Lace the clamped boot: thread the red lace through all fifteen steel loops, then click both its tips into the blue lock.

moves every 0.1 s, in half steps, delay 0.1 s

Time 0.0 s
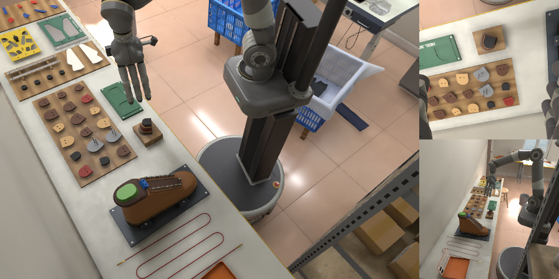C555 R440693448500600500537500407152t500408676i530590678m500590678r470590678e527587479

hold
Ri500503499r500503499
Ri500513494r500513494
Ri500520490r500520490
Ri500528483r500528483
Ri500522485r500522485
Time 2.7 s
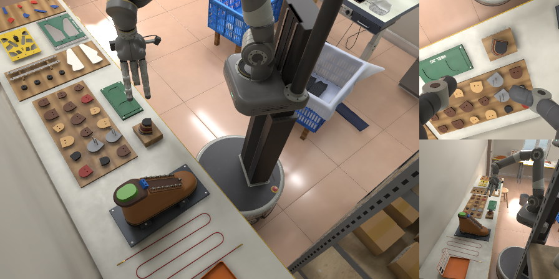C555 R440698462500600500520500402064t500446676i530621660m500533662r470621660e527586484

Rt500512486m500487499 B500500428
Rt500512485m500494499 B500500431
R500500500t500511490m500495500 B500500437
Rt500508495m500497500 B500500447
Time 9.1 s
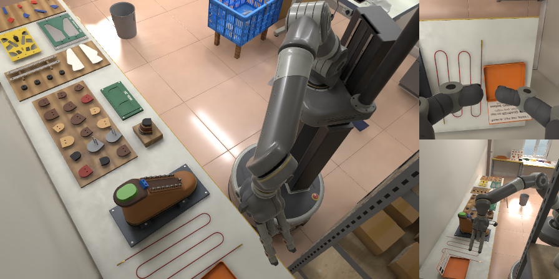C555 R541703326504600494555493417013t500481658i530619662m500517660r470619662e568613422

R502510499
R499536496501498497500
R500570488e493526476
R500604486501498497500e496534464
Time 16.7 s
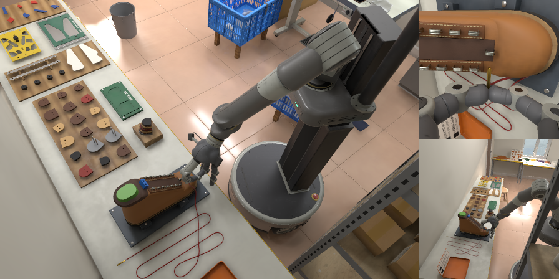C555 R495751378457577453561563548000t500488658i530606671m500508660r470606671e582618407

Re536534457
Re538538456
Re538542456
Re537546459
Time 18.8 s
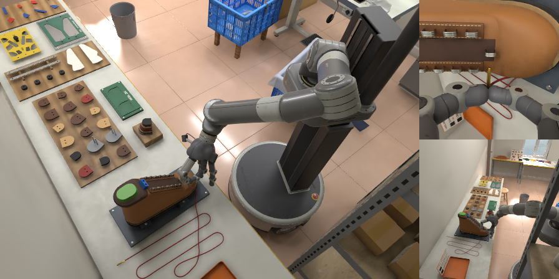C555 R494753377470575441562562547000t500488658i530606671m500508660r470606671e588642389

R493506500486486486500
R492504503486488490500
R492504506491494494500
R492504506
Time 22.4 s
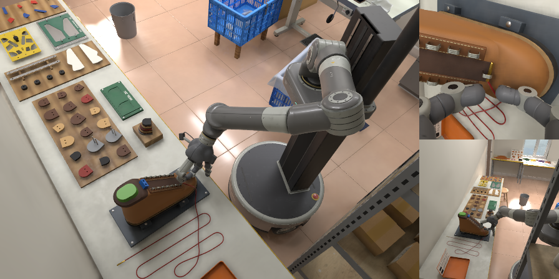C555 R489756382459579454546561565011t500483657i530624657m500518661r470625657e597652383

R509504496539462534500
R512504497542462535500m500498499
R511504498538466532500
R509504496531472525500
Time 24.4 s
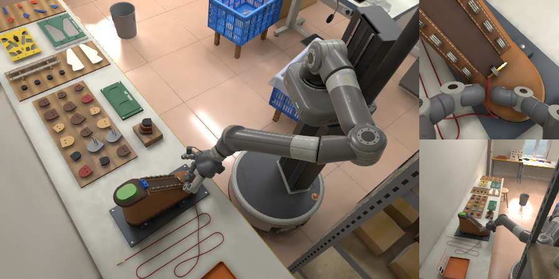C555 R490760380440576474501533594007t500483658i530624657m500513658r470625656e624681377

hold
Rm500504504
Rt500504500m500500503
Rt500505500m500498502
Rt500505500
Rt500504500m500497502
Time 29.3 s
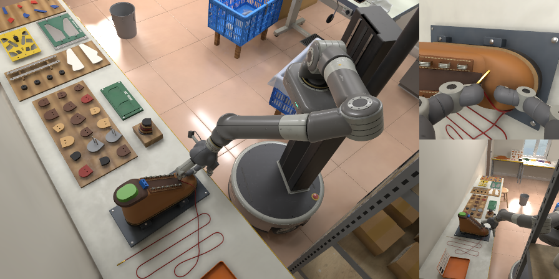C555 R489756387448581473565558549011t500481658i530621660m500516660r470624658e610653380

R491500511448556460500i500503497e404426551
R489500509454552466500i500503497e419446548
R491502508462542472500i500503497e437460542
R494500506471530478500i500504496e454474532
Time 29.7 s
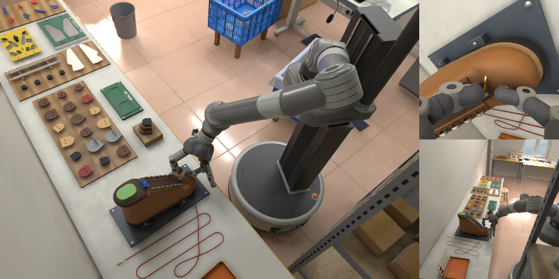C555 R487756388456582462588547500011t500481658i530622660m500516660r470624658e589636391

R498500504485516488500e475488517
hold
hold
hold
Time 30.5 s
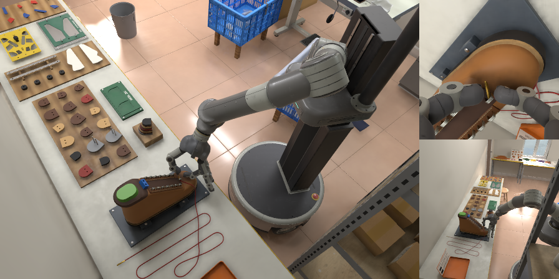C555 R485758388463582457593529476011t500481658i530622659m500516660r470624658e579632397

R497508495
R495508496499500498500
R495508496
R496506498
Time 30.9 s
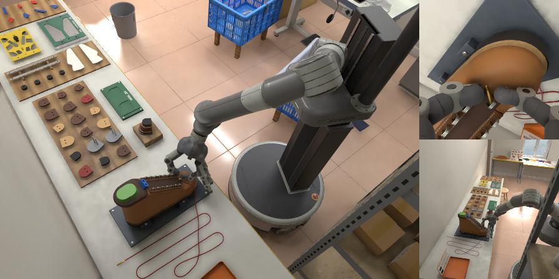C555 R484760387465583457593526474011t500481658i530622659m500516659r470624658e576633398

R496506498m500501501
hold
Rm500502502
Rt500499501
Rt500503501i500503497m500498502
Rt500504501m500497502
Rm500496501
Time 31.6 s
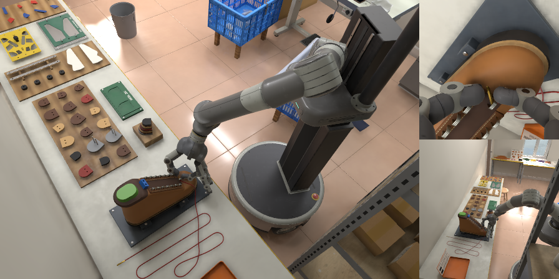C555 R484760387465583456593526474008t500483658i530622660m500514659r470624658e576633398

Rt500504500i500503497m500496501
Rt500504500m500496501
Rt500504500m500497501
Rt500500499m500500501
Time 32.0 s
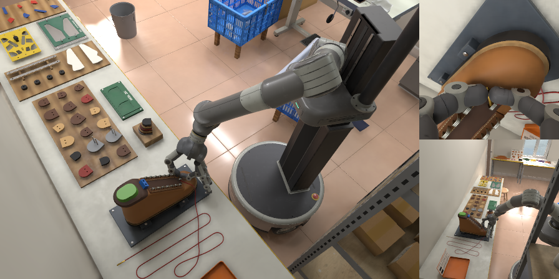C555 R483760387465583456593526474000t500487658i530621661m500510659r470624658e575634398

Rt500501498i500501499m500497498r500498502
Ri500498502r500494505
Rt500503499i500496503m500497499r500492506
R499502498i500496503r500493506
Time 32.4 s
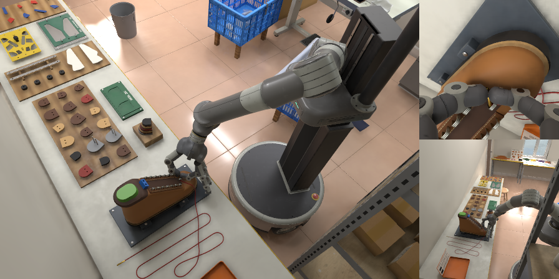C555 R483760387465583457593526474000t500486657i530619663m500509658r470620661e576634398

Ri500496503r500492506
Ri500494504r500493505
Rr500497502
hold
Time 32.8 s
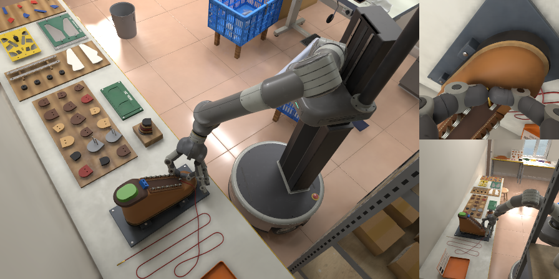C555 R483760387465583457593526474000t500487658i530614666m500510658r470610669e576634398

R501502502504496502500i500495503
R502500506508492504500
R499498510510488508500i500495503m500497499
R499496513509484511500i500496502m500497499
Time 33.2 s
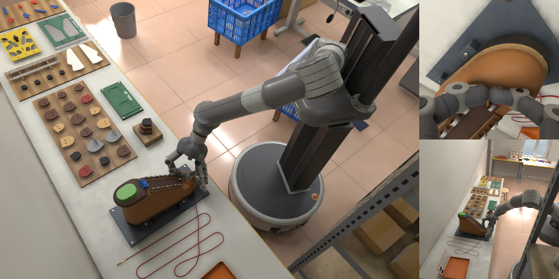C555 R484760388465584458593529479000t500488657i530607670m500508658r470609670e576634397

R497496514512480514500t500502499i500495503m500496499r500503498
R495496515513480516500i500494503r500501499
R494498513513480516500t500503499i500494503
R495498511513478516500i500495503m500496498r500499500
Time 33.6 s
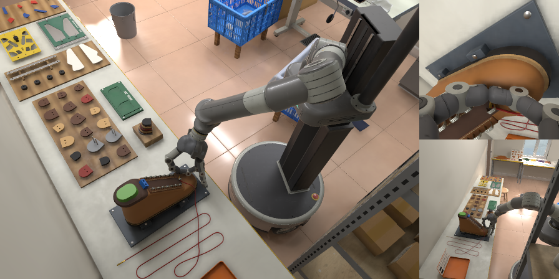C555 R483759391462583460591540496000t500488657i530601673m500508659r470608670e579636395

R494498513513480516500i500495502
R498498511510484512500e515522483
R499498506506492508500t500501499i500501499m500499500r500507495e511512491
Ri500508496r500510493
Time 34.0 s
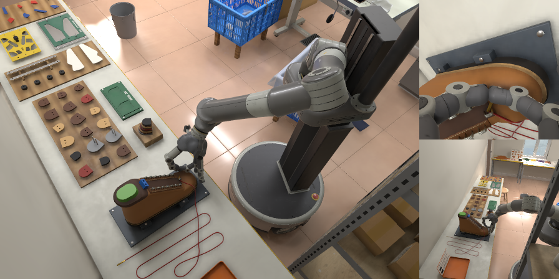C555 R482759394459583462586549512000t500488658i530595676m500508659r470602674e582640392

R500500500500500500500i500511495r500512492
R500500500t500501499i500510495r500512492
Ri500507496
R503498501m500499499r500505496
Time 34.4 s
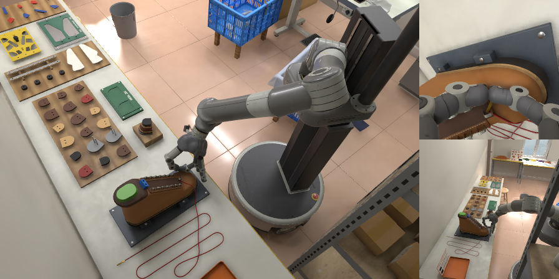C555 R482759394458582462586549513000t500488658i530607670m500508659r470612668e582640392

R508492502496504498500t500499500i500506496m500502500r500505496
R513488498491512494500t500495500i500512491m500506501r500507494
R515490490483524489500t500493500i500515489m500508501r500509492
R515494483477532484500t500495500r500507494
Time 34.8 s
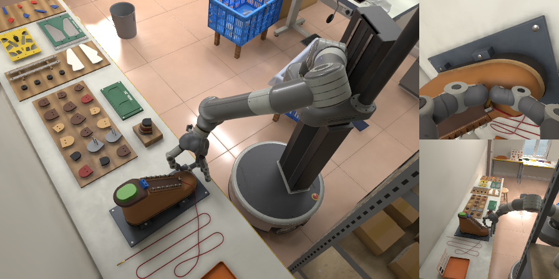C555 R483757393458582461587548507000t500487658i530613666m500510659r470617663e583637393

R514496481476532482500i500506495
R512498482480526484500r500502498
R508500490487514492500t500499500
R503500498496504498500
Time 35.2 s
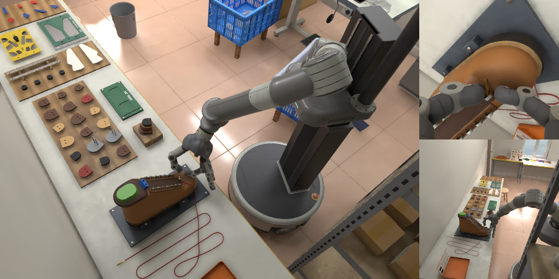C555 R486756389459580457591536480011t500482658i530624657m500516660r470624657e581631397

hold
hold
R495504496500504500500
R490508492499508498500
R490510492499506498500
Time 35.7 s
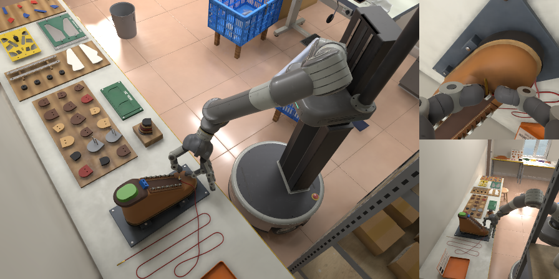C555 R487757389458580457591535477012t500481658i530625657m500517660r470624657e581631397

R491508494497504499500
R493506497
R496506498
R497506495
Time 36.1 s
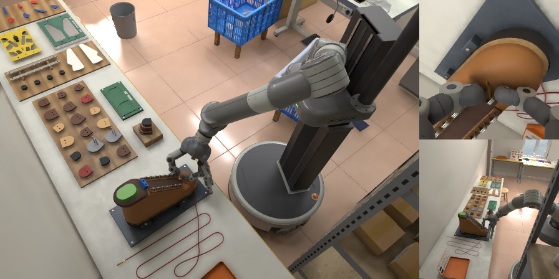C555 R485759387457580457590533472012t500481658i530625657m500517660r470624657e580633397

R497506495
hold
R497504499
hold
Rm500502502
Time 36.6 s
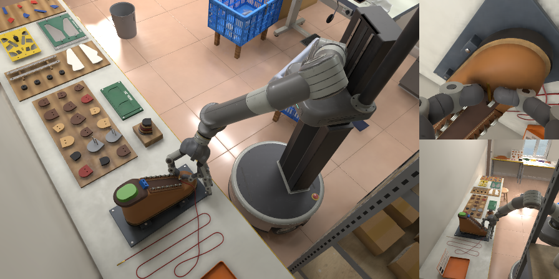C555 R484759387458580457590533472011t500481658i530625657m500516659r470624657e579633397

Rt500504501m500498502
Rt500505500m500497501
Rm500496501
Rt500505500m500496501
Rm500496501
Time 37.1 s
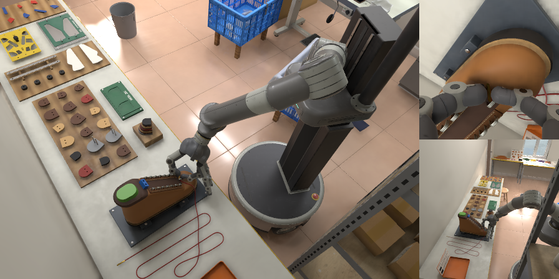C555 R484760387458580457590533472003t500486658i530625657m500512659r470624657e579633397

Rt500504500m500496501
R497502499501500502500t500499499m500500501
Rt500502499i500498502m500497499r500498502
Rt500503498i500493506m500494497r500494505
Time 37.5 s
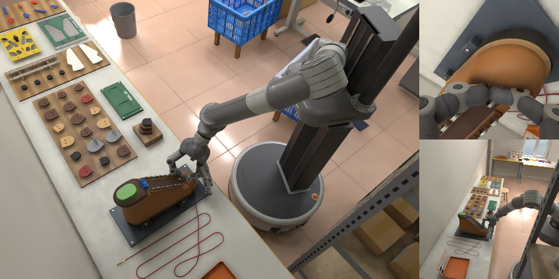C555 R484760387458580457590533472000t500488658i530625657m500509660r470624657e579633397

Rt500504498r500493506
Ri500492506r500492506
Ri500492506r500492506
R500502500i500492506r500492506
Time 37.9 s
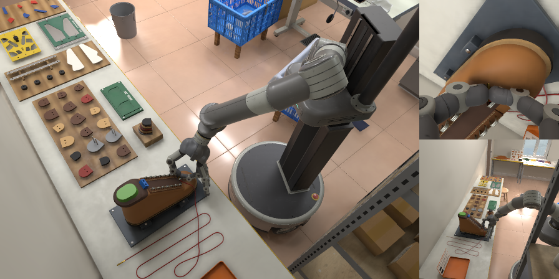C555 R484760387458580457590533473000t500488658i530616664m500509660r470616663e579633397

R499502503501498502500i500492505r500492505
R500500507505494504500i500492505r500492505e507506493
R500498512509490506500i500492505r500492505
R499498513510486508500i500492505r500492505
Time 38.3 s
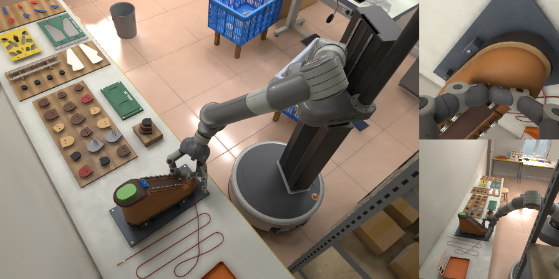C555 R484760388458580458590535475000t500488658i530607670m500509660r470608669e579634396

R494498513511482509500t500503498i500495503m500497498r500492504
R493498514514478510500i500499500m500496498r500496502
R493498514517476511500
R494498513517476511500t500504498i500499500m500495497r500499501
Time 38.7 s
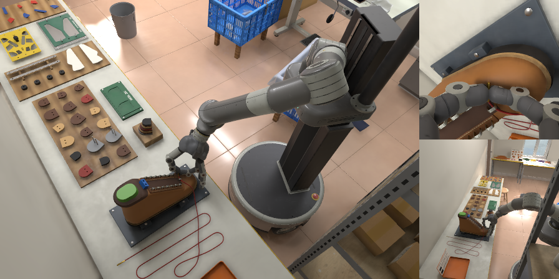C555 R483759391458581460590543493000t500488658i530601674m500509660r470599674e580636394

R494498513515478512500i500496502r500497501e510520486
R494498513514480510500i500495502r500496502e510520486
R496498508509488506500i500495502
hold
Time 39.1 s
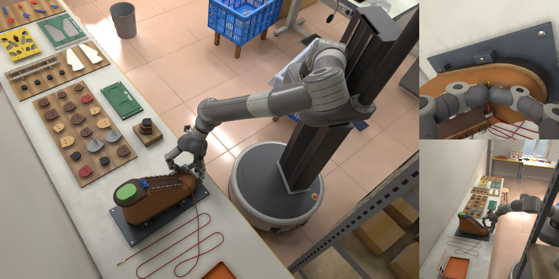C555 R482759394458582462586550513000t500488658i530597675m500509660r470596676e582640392

Rt500503498m500495498
Rt500502499i500504498m500497499r500504498
R499500503499502498500i500509496r500508496
R494496516496514491500i500511495r500511494
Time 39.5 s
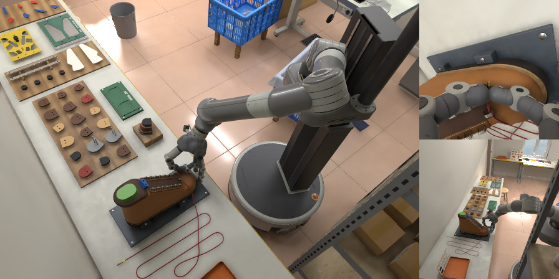C555 R482759394458582462586550514000t500488658i530597675m500509660r470597675e582640391

R488492532492528484500i500509495r500509495
R488490547489542476500i500506496r500507496
R496490548487552470500e472466533
R522492533488558467500e495462525
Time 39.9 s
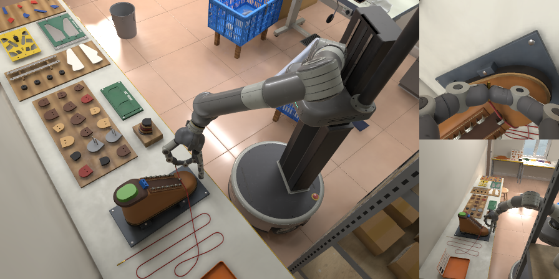C555 R480758400460585466591540494000t500488658i530607670m500509660r470607670e578635396

R550496517489560469500i500499501m500496498r500499500e517460518
R565498508490562471500t500503499i500497502r500497502e530460513
R564500499490560471500t500503498i500495503m500495497r500495503
R539502484492556474500i500494503r500494503
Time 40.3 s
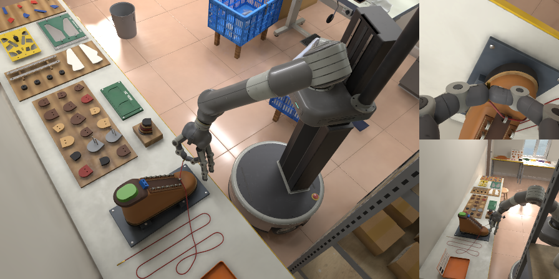C555 R489757405467591474585516449000t500488658i530608669m500509660r470608670e580627401

R514502467496550479500i500495503r500495503
R497500456497546481500i500496502r500496502
R490500452496544483500
R487502451496544483500i500498501
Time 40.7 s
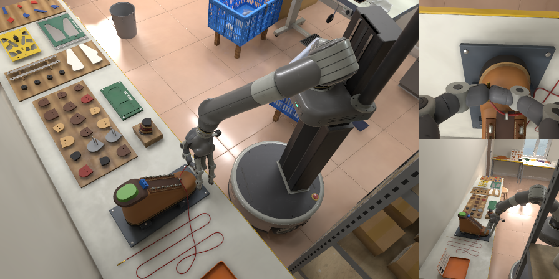C555 R493757398475595482556499417000t500488658i530601673m500509660r470601673e583624401

R489506454496542483500
R494510461498534487500
R500518478497520492500
R508522494
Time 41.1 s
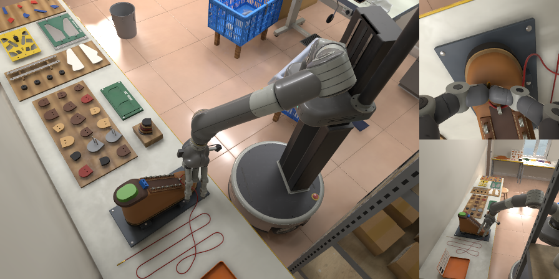C555 R491758389480597486533493406000t500488658i530600674m500509660r470600674e583631396

R511518502
R511512502500500500500t500502499i500502499m500497499r500502499
R507506500i500506497r500505497
Ri500507496r500507496
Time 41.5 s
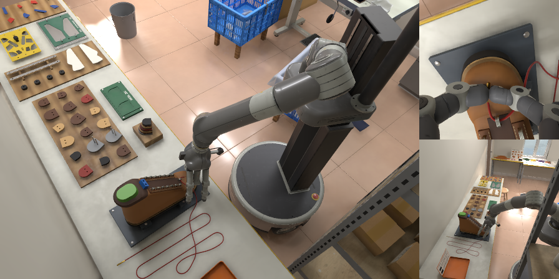C555 R493762389481597486530492405000t500488658i530600674m500509660r470600674e583632396

Ri500507496r500507496
Rr500505497
Rt500501499i500502499m500498499r500502499
Rt500501500i500498501m500499500r500498501
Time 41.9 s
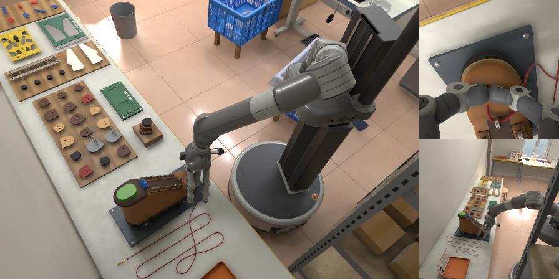C555 R494762389481597486530492405000t500489658i530608669m500508660r470608669e583632396

Rt500499500m500501500r500497502
Rt500497500m500503500
Rt500496500m500504500
Ri500502499m500504500r500502499
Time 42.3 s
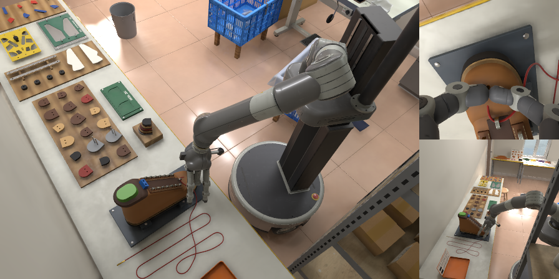C555 R494762389481597486530492405000t500487658i530606670m500510660r470606671e583632396

hold
Rt500498500
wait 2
R498498501
R489496498
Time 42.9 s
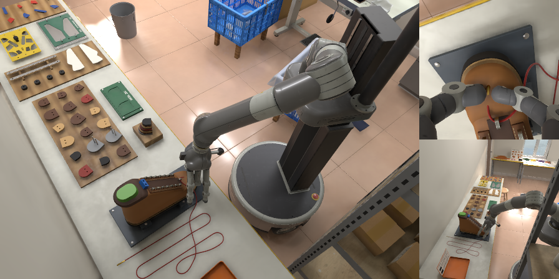C555 R494762389481597486530492405006t500484658i530608669m500513660r470608670e583632396

R481496496t500501500i500505497r500505497
R478496495i500510493r500511493
R481496496i500512491r500513491
R488498496i500510492r500510492
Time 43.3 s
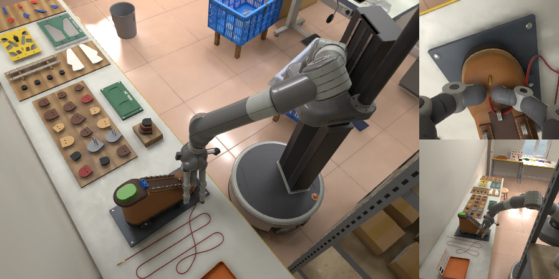C555 R490761388481597486530492405005t500485658i530615665m500513660r470615665e581633396

R495502496i500507494r500506494
R499502498i500505496r500505496
Rt500499500
Ri500501499
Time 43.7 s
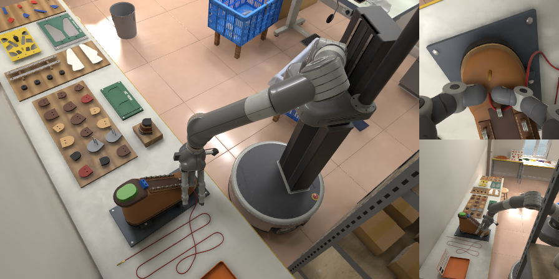C555 R489761388481597486530492405005t500485658i530624657m500513660r470620661e580634396

hold
Rm500501501
R497498499
R496496501
R496498501m500501501
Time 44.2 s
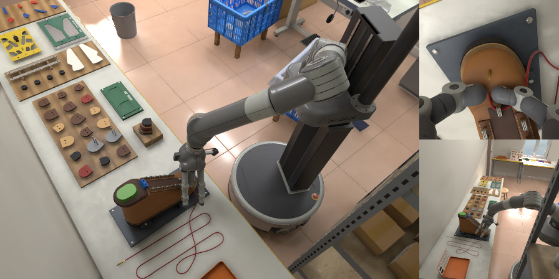C555 R489761387481597486530492405006t500484657i530624657m500513660r470623659e580634396

R497502499
Rm500500499
hold
R500502500
hold
Rt500505501m500496501
hold
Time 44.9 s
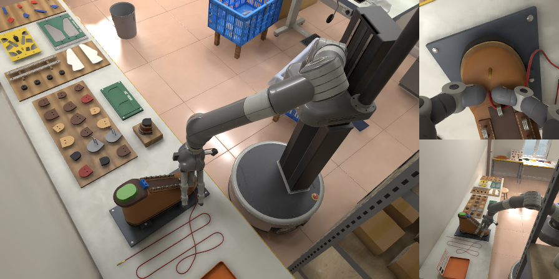C555 R488761387481597486530492405006t500484657i530624657m500513659r470623659e580634396

Rm500496500
Rt500504500m500495500
Rt500504500m500495500
Rt500504500m500495500
